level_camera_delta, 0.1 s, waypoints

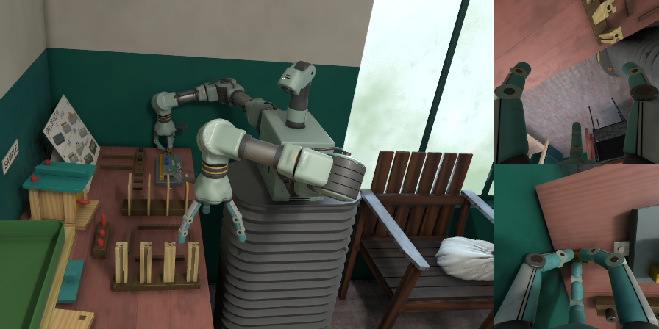R -268 930 1982, 9 98 15, -52 18 -84, 12, tips 0 -14 145, 12 6 144, -13 8 146. L -23 657 974, 0 100 0, -18 0 98, 142, tips 0 82 147, 71 -41 147, -71 -41 147. Base. Camera 946, 5 44 90, 99 -10 0

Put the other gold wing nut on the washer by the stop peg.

R500495500500500500488t500506498i494498498m509494496 L500500500500500500500 B500500500
